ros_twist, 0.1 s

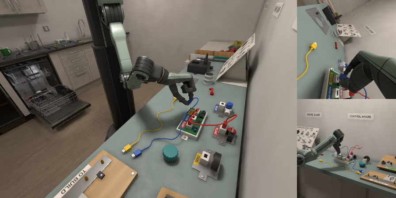R 665 82 103, 49 24 -84, -3 97 25, 6, tips 21 37 148, 21 71 150, 8 54 75, -14 52 68. Base. Camera 1008 -336 459, -72 42 -56, 54 84 -6

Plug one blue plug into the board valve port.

twist: {linear: {x: 0.041, y: -0.041, z: 0.023}, angular: {x: -0.24, y: -0.62, z: 0.42}}
gripper: {position: 0.000}
thumb: {thumb_x: 0.000, thumb_y: 0.000, thumb_z: 0.000}
index: {index_x: 0.000, index_y: 0.000, index_z: 0.000}
middle: {middle_x: 0.000, middle_y: 0.000, middle_z: 0.000}
ring: {ring_x: 0.000, ring_y: 0.000, ring_z: 0.000}
cmd_vel: {linear: {x: 0.000, y: 0.000}, angular: {z: 0.00}}
